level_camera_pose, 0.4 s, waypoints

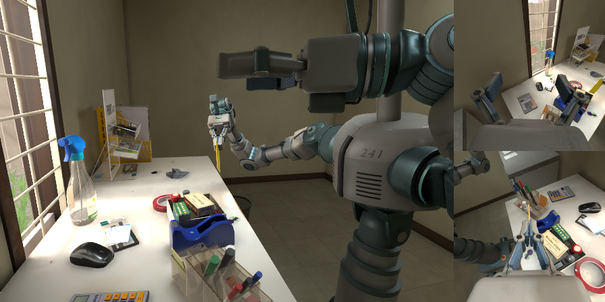R -20 172 713, 0 44 -90, -99 15 7, 0. L 9 -14 317, -93 7 36, 36 11 93, 96. Base. Camera 429, 1 26 97, 100 -3 0
R495543428500544410401515507000 L502497329407507536536511593096 B500500500

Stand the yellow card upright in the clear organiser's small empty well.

R489551399519567428404497471000 L502497329407507536537511592096
